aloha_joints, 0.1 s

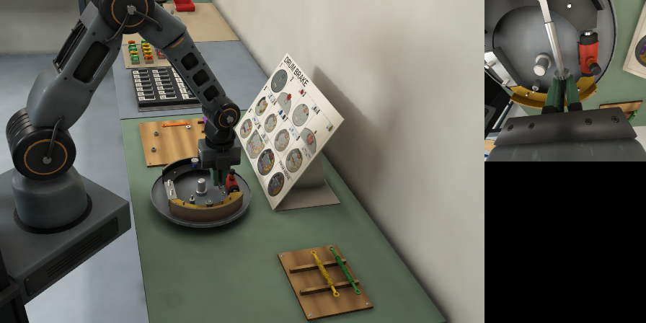R joints 27 28 119 -1 32 -77, 408 -177 89, 0 -1 -100, 78 -63 0, 9. Torso joints 587. Base. Camera -394 -749 807, 70 44 -56, 57 -82 7
[0.470, 0.493, 2.085, -0.010, 0.563, -1.350, 0.09, 0.587, 0.000, 0.000, 0.000]

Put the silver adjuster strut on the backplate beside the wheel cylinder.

[0.465, 0.524, 2.086, -0.001, 0.532, -1.353, 0.00, 0.588, 0.000, 0.000, 0.000]
